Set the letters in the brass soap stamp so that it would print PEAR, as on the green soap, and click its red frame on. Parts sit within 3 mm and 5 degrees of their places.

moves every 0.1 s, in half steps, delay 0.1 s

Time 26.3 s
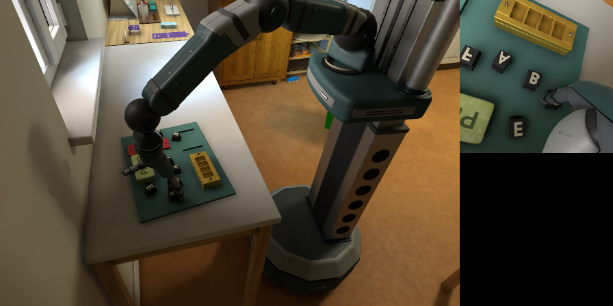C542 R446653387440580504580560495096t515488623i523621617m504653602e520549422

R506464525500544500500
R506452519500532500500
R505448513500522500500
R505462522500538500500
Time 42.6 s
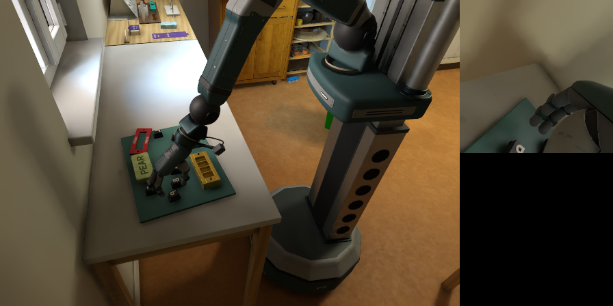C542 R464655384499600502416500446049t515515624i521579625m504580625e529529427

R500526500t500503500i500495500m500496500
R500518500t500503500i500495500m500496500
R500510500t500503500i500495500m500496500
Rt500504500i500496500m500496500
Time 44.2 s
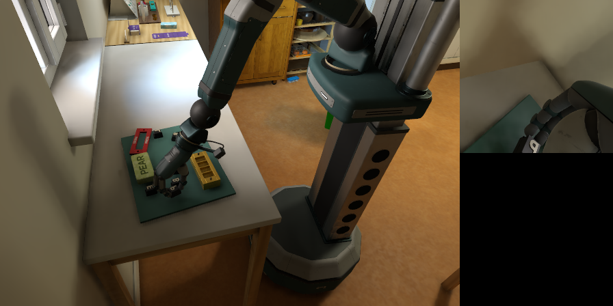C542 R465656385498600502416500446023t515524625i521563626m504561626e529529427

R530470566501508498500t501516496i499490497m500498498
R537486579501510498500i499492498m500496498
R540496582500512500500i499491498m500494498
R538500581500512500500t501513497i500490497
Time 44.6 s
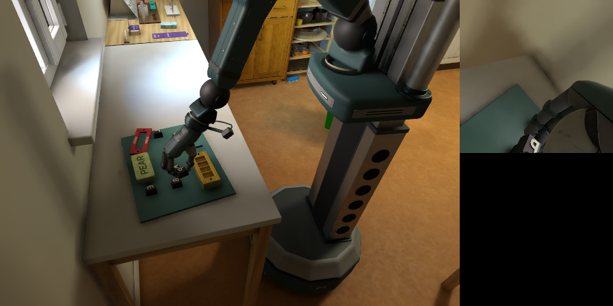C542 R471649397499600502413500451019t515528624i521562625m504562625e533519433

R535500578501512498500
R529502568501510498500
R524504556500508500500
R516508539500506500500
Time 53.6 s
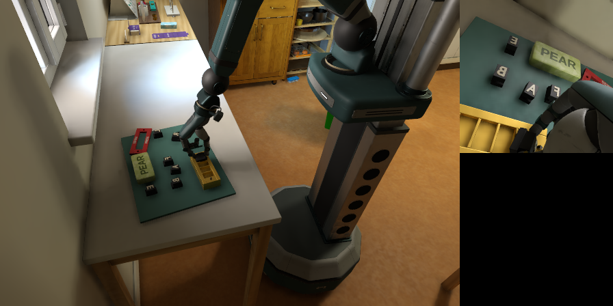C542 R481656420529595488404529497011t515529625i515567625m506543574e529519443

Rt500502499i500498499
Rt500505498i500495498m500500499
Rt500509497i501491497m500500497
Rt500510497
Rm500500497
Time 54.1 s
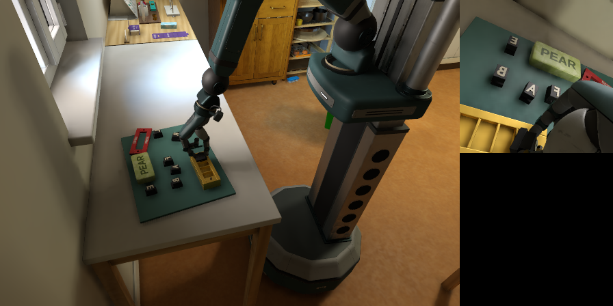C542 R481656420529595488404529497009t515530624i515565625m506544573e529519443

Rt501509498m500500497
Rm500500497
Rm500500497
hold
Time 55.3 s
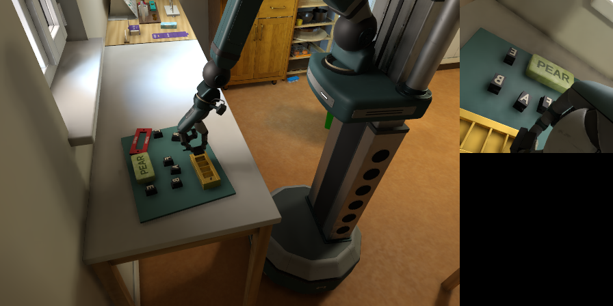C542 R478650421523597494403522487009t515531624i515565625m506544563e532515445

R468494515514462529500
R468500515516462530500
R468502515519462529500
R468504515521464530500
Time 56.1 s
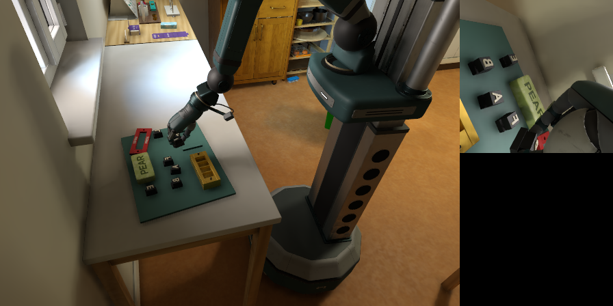C542 R463650429474594523422493438009t515531624i515565625m506545563e528519446

R472522515529472532500
R476524513527474531500
R479522510524478528500
R484518510521484521500
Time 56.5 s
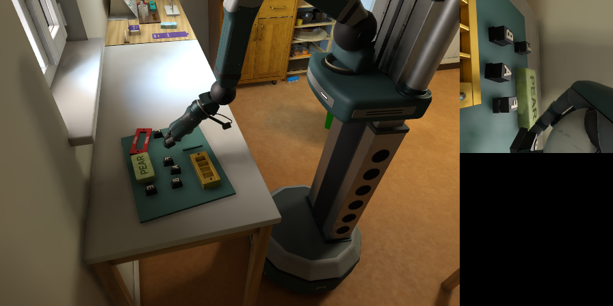C542 R456654432448578533439492422009t515531624i515565625m506545563e522527446

R489514508517488515500
R494510504511492510500
hold
R499500502
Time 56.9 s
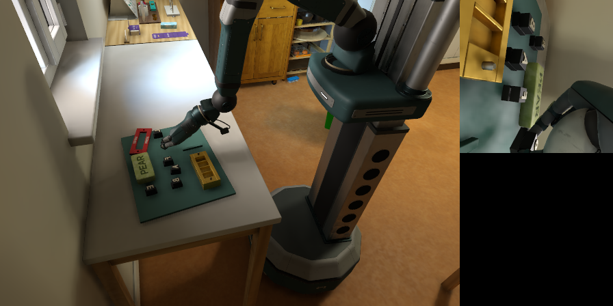C542 R453657434437569537446495416009t515531624i515565625m506545563e518533445

hold
hold
R500506500
R500512500
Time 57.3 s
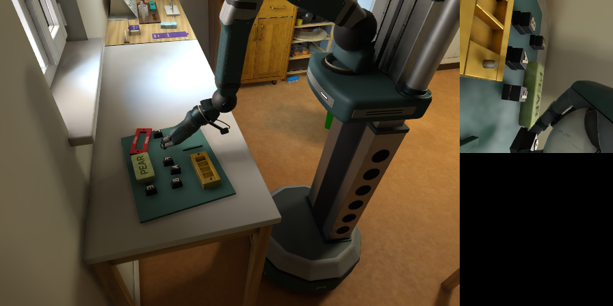C542 R453657434437569537446495416009t515531624i515565625m506545563e518533445

R500516500
R500518500
R500518500
R500516500
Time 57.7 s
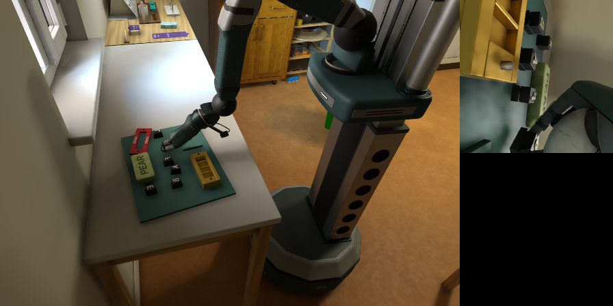C542 R453661434437569537446495416009t515531624i515565625m506545563e517536445

R500510500
R500508500
hold
hold
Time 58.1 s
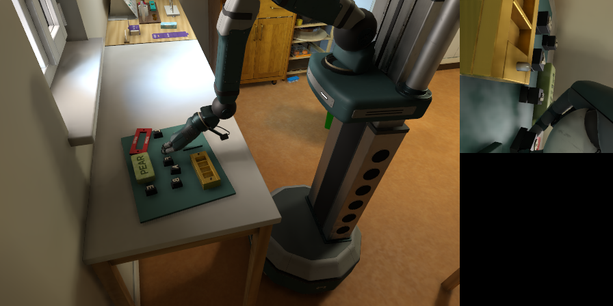C542 R453663434437569537446495416009t515531624i515565625m506545563e516539445

hold
Rt501505499i501496499
R500502500t499500500i500499500
Rt500498500i500502500
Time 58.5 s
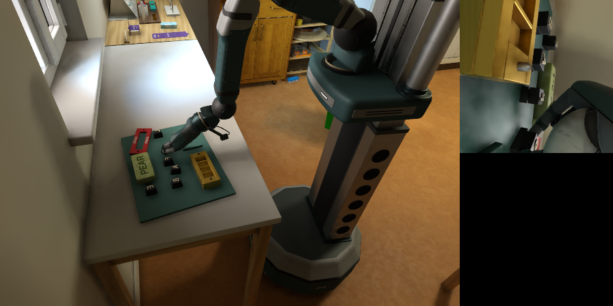C542 R453663434437569537446495416010t515530624i515565625m506545563e516539445

Rt500496500i500504500
Rt501488500i500511500m500499503
Rt501487500i500511500m500499507
Rt500491500i500506500m500498507
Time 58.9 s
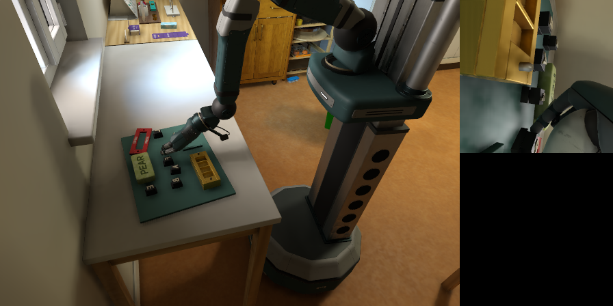C542 R453663434437569537446495416020t515523624i515573625m506544564e516539445

Rm500499507
Rm500500505
Rm500501504
hold
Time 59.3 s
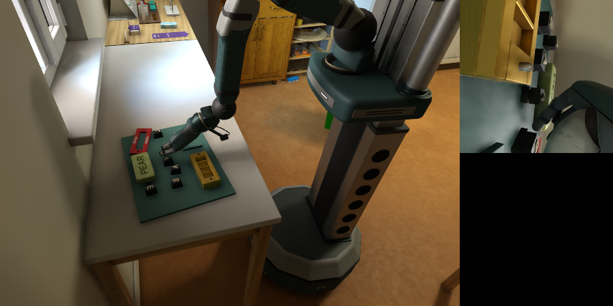C542 R453663434437569537446495416028t515517624i515576625m506543573e515539445

hold
R500498500
hold
R500496500
R500490500
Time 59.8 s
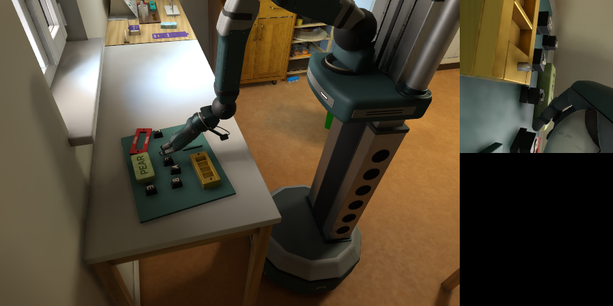C542 R453663434437569537446495416028t515517624i515576625m506544574e516539445

R500484500
R502478501
R500474500
R500470500
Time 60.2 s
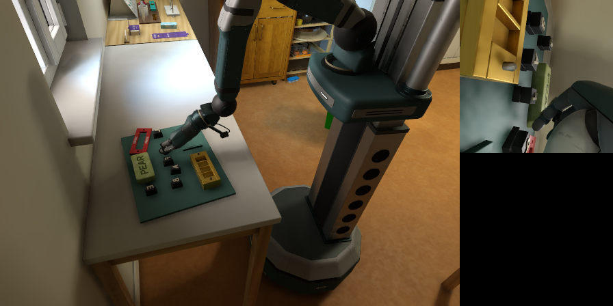C542 R453660434437569537446495416028t515517624i515576625m506544574e517536445

R508470506493508488500
R522470515478522467500
R534470521469538449500
R540470522467548441500
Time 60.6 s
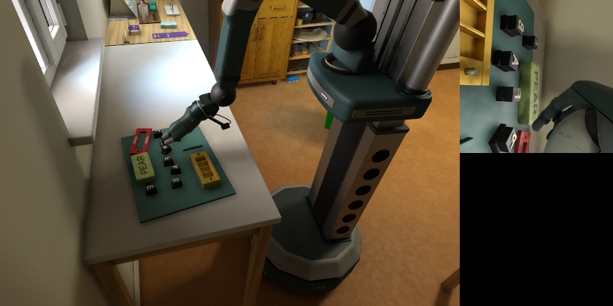C542 R456654435448578536439495421028t515517624i515576625m506544574e522527447

R539470519468554438500
R535468515473560438500
R529466514478564440500
R523466511483566440500
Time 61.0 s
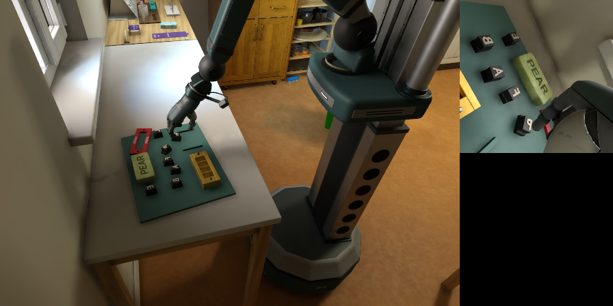C542 R466648439501597524414513451028t515517624i515576625m506544574e530515452

R513468509490566444500
R504472506495562451500
R499478506500552460500
R498484504502538470500
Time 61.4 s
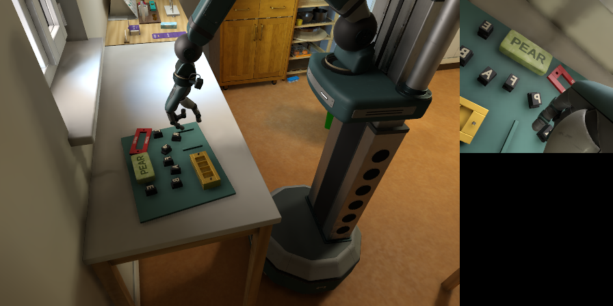C542 R472641440547588503412547492028t515517624i515576625m506544574e530515454

R497492501503524481500
R497496501502510492500
hold
R502500501500500500500
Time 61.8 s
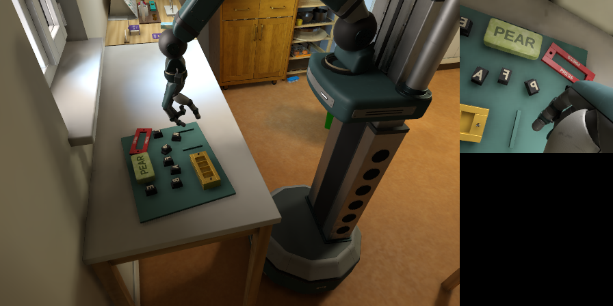C542 R472638440560580493421560509028t515517624i515576625m506544574e528518454

hold
Ri500501501m500500501
Rt500494501i501509502m499501512
Rt500483501i503516502m498509532
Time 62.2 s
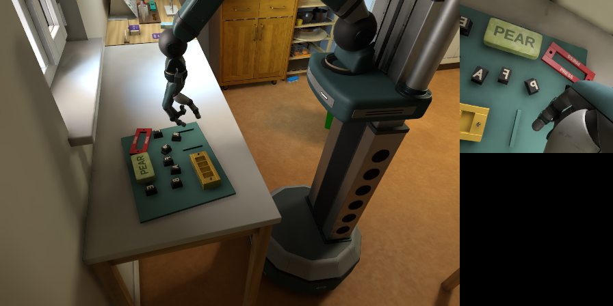C542 R472638440560580493421560509029t515517624i515577626m506544575e528518454

Rt500475499i505524499m498538546
Rt500477498i505521497m498559538
Rm500545520
Rm500527503
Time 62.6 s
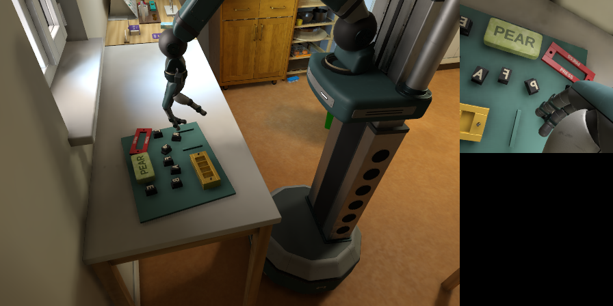C542 R472638440560580493421560509089t515491624i520603625m504587625e528518454

Rm500513499
hold
Rm500505500
hold
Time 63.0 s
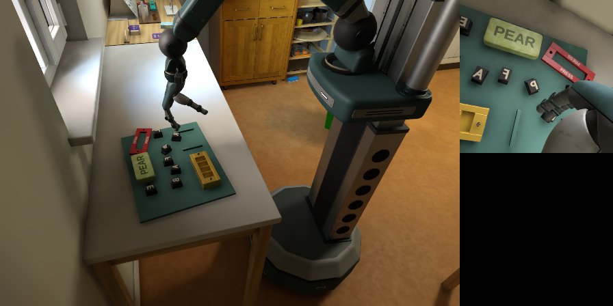C542 R472638440560580493421560509096t515488623i521606624m504606625e528518454

hold
Ri502514493m500515497
Rm500522493
Ri502514493m501522492
Rm501521489
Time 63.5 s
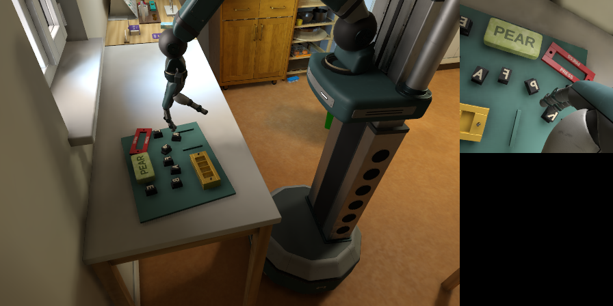C542 R472638440560580493421560509096t515488623i523618618m504623621e528518454

Rm500517490
Rm500513491
Rm500509493
Rm500507495
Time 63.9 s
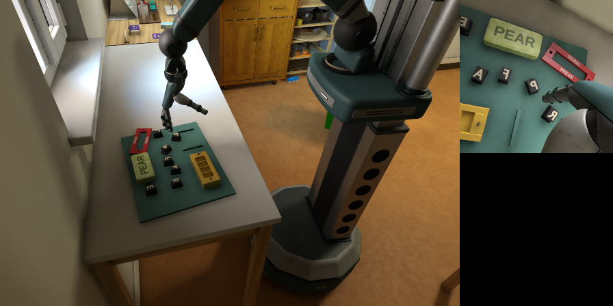C542 R472638440560580493421560509096t515488623i523623616m504643610e528518454

Rm500505497
Rm500504497
Rm500504496
hold
hold
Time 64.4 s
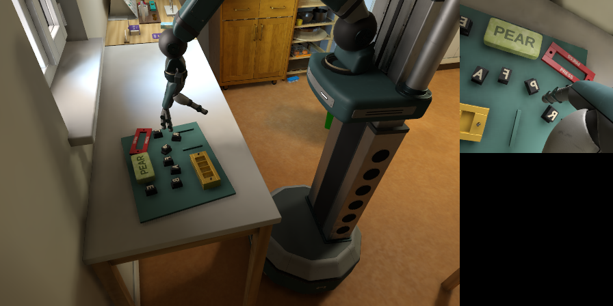C542 R472638440560580493421560509096t515488623i523623616m504651604e528518454

hold
Rm500501500
hold
hold
R498508486500498500500
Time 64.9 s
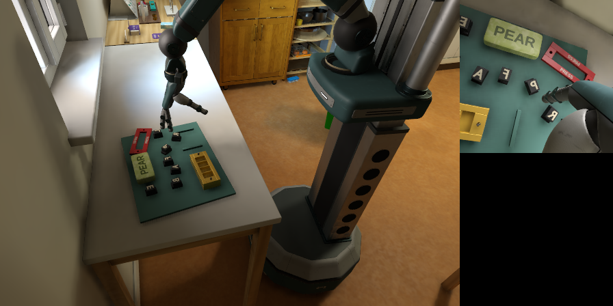C542 R472638440560580493421560509096t515488623i523623616m504654601e528518454

R497518474500496500500
R497522470500494500500
R497520470500494500500
R500520482
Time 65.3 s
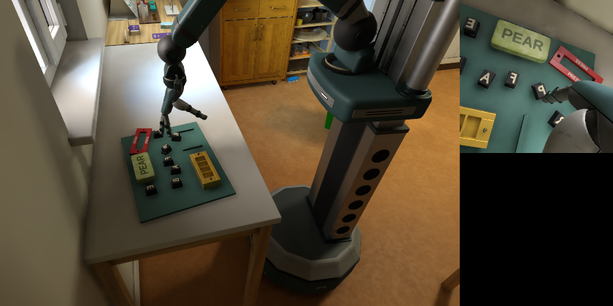C542 R471641435560580495420560507096t515488623i523623616m504654602e526520452

R500522496
R500526500
R500530500
R500530500
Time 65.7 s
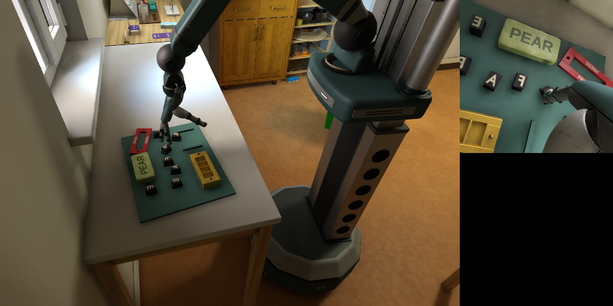C542 R471646433560580495420560506096t515488623i523623616m504654602e524524450

R500526500
R499520502
R500514500500502500500
R498508490500516500500
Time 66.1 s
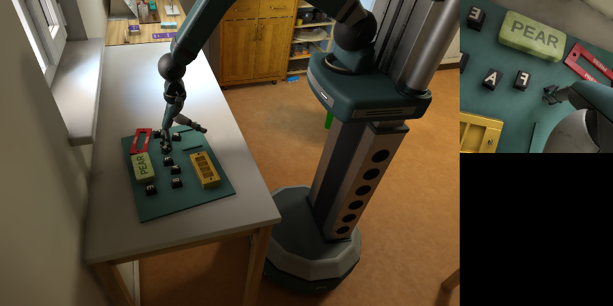C542 R471652433560580495420560506096t515488623i523623616m504654602e521527449

R495502479500534500500
R490500471500554500500
R485500462500568500500
R480500459500576500500
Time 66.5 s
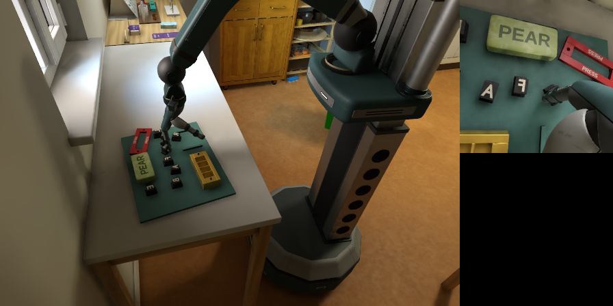C542 R470653429557580481424560526096t515488623i523623616m504654602e521528448

R477500462500576500500
R474500472500568500500
R471498477499560502500
R475500483499550502500
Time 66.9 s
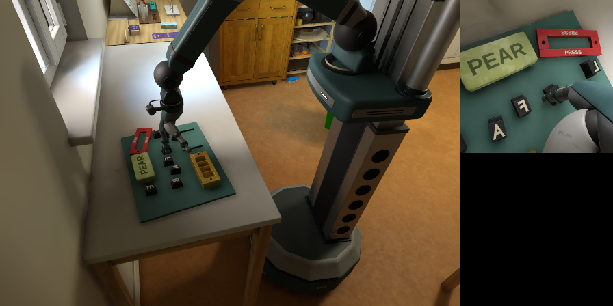C542 R464653419539580454449560561096t515488623i523622616m504654602e520530445

R479500488500542500500
R484500492500532500500
R488500496500520500500
R498498499500504500500
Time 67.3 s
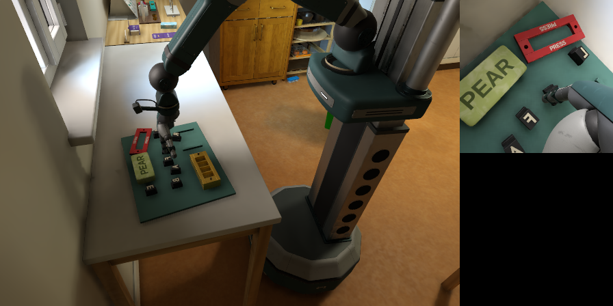C542 R458653416522580444471560575096t515488623i523622616m504654602e520532443

R505496503500488500500
R513496506500476500500
R518492509500470500500
R520478510500466500500
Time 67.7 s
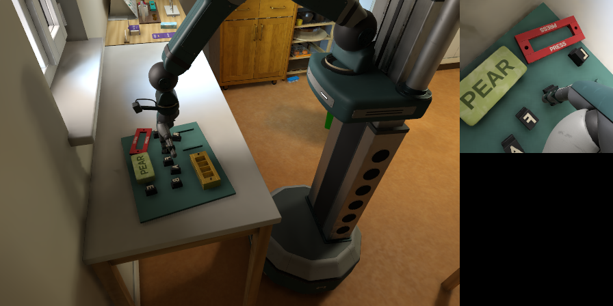C542 R459652417525580445467560573096t515488623i523622616m504654602e520531443

R519464512500464500500
R512454508500476500500
R506452505500488500500
R502468501
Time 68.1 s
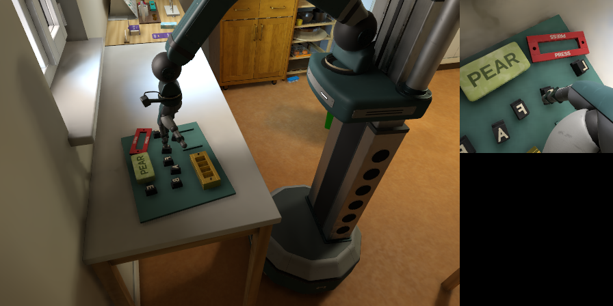C542 R464645419537580452451560563096t515488623i523622616m504654602e523525445

hold
hold
hold
R491496509497484510500t500507501i498483508m500478516
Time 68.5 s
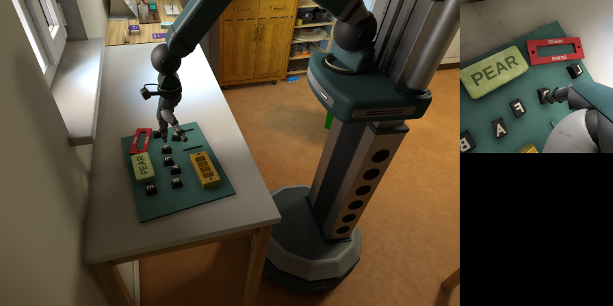C542 R464641419538580453450560562096t515488623i523622616m504654602e525523446

R482494518497464521500t500513501i498472509m500441523
R475502528497444532500t500514501i498474507
R471512532503430544500i499481503
R470520534509426549500i500486501m500487501
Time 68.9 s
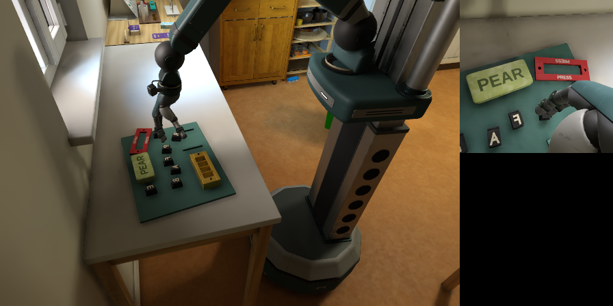C542 R460641423537585461428552546088t515498624i521598625m504605625e526521448

R476524531515428550500i500494500m500487500
R480528528522434546500t500503499i500497500
R484528523523444543500t500506500i500498500m500495500
R488522519521456535500t500502500i500497500m500497500
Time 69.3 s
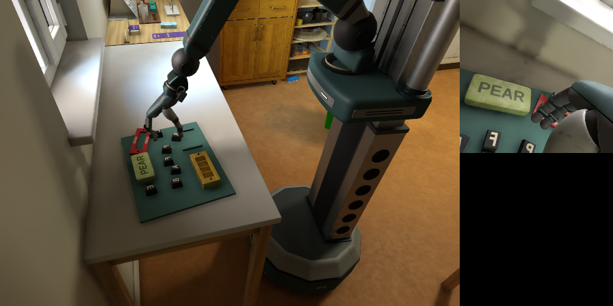C542 R454647431517598488402518501067t515504625i521587625m504586625e526521451

R491514513517470524500t500502500
R495508506509486513500t500498500i500501500m499500500
R499504502503496504500t500508500i500495500m500497500
Rt500502500i500499500m500499500
